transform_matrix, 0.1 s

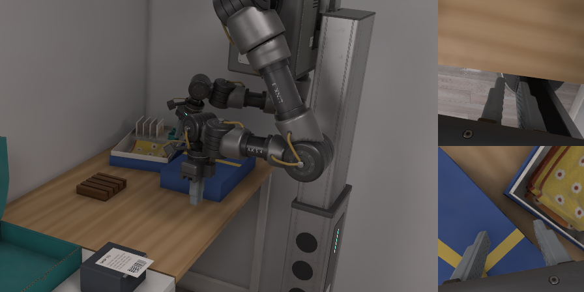R 436 -157 890, 26 1 -97, 88 -41 23, 58. L 175 214 892, 0 0 -100, -1 -100 0, 17. Base. Camera -433 1378 1560, 40 -84 -36, -89 -45 7
right matrix: 0.394 0.883 0.255 0.436 0.913 -0.409 0.008 -0.157 0.111 0.230 -0.967 0.890; gripper: 0.058
left matrix: 1.000 -0.008 0.003 0.175 -0.008 -1.000 -0.001 0.214 0.003 0.001 -1.000 0.892; gripper: 0.017
base: 0.000 0.000 0.000

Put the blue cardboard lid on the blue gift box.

right matrix: 0.603 0.758 0.249 0.413 0.781 -0.625 0.013 -0.167 0.166 0.187 -0.968 0.889
left matrix: 1.000 -0.008 0.003 0.176 -0.008 -1.000 -0.001 0.214 0.003 0.001 -1.000 0.892
